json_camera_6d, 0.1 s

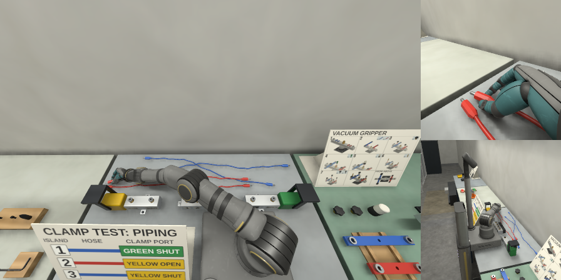R -506 212 729, -71 67 22, -48 -68 55, 3, tips 14 29 104, 13 50 105, 6 38 53. Base. Camera 700, 0 -66 -75
{"arm": {"position": [-0.506, 0.212, 0.729], "rotation": [-0.522, -0.288, -0.803, -0.480, -0.680, 0.555], "gripper": 0.003, "thumb": [0.014, 0.029, 0.104], "index": [0.013, 0.050, 0.105], "middle": [0.006, 0.038, 0.053]}, "base": [0.000, 0.000, 0.000]}

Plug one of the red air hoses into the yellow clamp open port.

{"arm": {"position": [-0.494, 0.192, 0.707], "rotation": [-0.536, -0.179, -0.825, -0.505, -0.715, 0.484], "gripper": 0.000, "thumb": [0.015, 0.041, 0.100], "index": [0.016, 0.038, 0.100], "middle": [0.006, 0.038, 0.053]}, "base": [0.000, 0.000, 0.000]}
